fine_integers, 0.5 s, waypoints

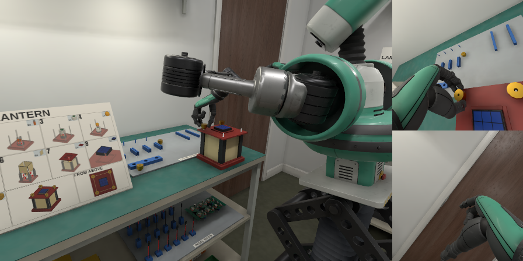R 564 -383 329, 65 0 -76, 76 -1 65, 72, tips 16 -12 123, 15 106 123, 6 44 74, -10 40 66, -21 39 59. L 497 128 160, -1 -1 -100, -90 -44 1, 23, tips 15 -27 124, 24 -63 126, 6 -66 125, -10 -40 66, -21 -39 59. Base. Camera -177 728 416, 73 -61 -30, -63 -78 4
56384,-38259,32925,18233,18030,6667,7194,1562,-1221,12305,1502,10592,12342,588,4352,7395,-986,3974,6587,-2149,3929,5946,49653,12776,16045,26568,-16578,-3,2254,1465,-2718,12412,2384,-6328,12559,605,-6615,12530,-979,-4010,6595,-2096,-3880,5941,0,0,0

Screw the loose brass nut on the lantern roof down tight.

56379,-38210,32949,18233,18029,6660,7170,1560,-1236,12315,1499,10596,12340,587,4351,7386,-991,3978,6584,-2127,3937,5942,49598,12843,16071,14328,-27909,-22,311,1579,-4222,12115,2253,-5599,12289,610,-5856,12345,-977,-4013,6134,-2096,-3880,5641,-4,-1,-2
